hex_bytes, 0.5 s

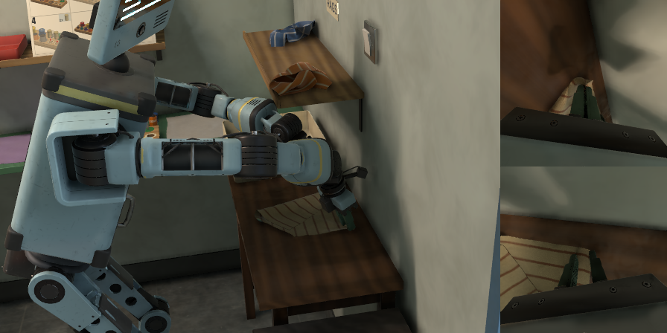R 189 978 1559, 29 95 14, 45 -1 -89, 22. L 153 958 1733, 52 80 -29, 69 -59 -41, 2. Base. Camera 994, -3 45 89, 100 8 0

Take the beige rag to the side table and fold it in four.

7FC7A97FE8057FC80AEC0800800800800800800F6F800800800
